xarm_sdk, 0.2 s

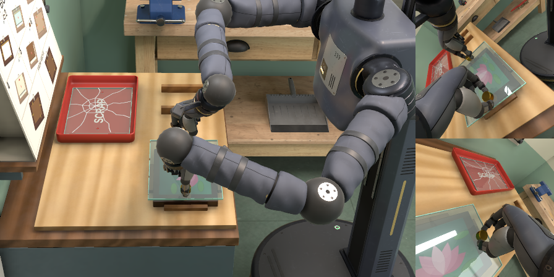R 507 56 68, 0 0 -100, 47 -88 0, 9, tips 13 30 124, 16 63 125, 7 45 62, -10 42 56, -22 42 51. L 533 230 68, 0 -1 -100, 27 96 -1, 9, tips 17 -30 124, 16 -63 125, 6 -45 63, -10 -43 56, -21 -42 51. Base. Camera 755 1415 1092, -18 -79 -59, -98 20 3
right.set_servo_cartesian([507.0, 56.0, 67.9, 180.0, 0.0, 28.1])
right.set_gripper_position(80)
right.move_thumb(12.8, 30.0, 123.7)
right.move_index(15.9, 62.8, 124.6)
right.move_middle(6.9, 45.1, 62.4)
right.move_ring(-10.5, 42.4, 56.0)
right.move_little(-21.9, 41.6, 51.3)
left.set_servo_cartesian([532.8, 230.1, 68.2, -179.6, 0.0, 164.5])
left.set_gripper_position(78)
left.move_thumb(16.6, -30.2, 124.3)
left.move_index(15.5, -63.2, 125.3)
left.move_middle(6.1, -44.6, 62.7)
left.move_ring(-9.8, -42.7, 56.4)
left.move_little(-21.4, -41.7, 51.4)
base.move(0.0, 0.0, 0.0)

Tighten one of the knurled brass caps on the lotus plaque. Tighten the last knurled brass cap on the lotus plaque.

right.set_servo_cartesian([506.5, 55.0, 69.7, 180.0, 0.0, 39.6])
right.set_gripper_position(100)
right.move_thumb(14.8, 28.0, 123.8)
right.move_index(15.9, 65.8, 124.6)
right.move_middle(6.9, 44.4, 63.0)
right.move_ring(-10.7, 42.7, 55.6)
right.move_little(-21.2, 40.7, 52.1)
left.set_servo_cartesian([532.4, 229.2, 69.0, -180.2, 0.3, 175.5])
left.set_gripper_position(97)
left.move_thumb(16.6, -28.2, 124.3)
left.move_index(15.5, -66.2, 125.3)
left.move_middle(6.1, -44.4, 63.8)
left.move_ring(-9.9, -42.2, 56.5)
left.move_little(-21.0, -41.7, 51.6)
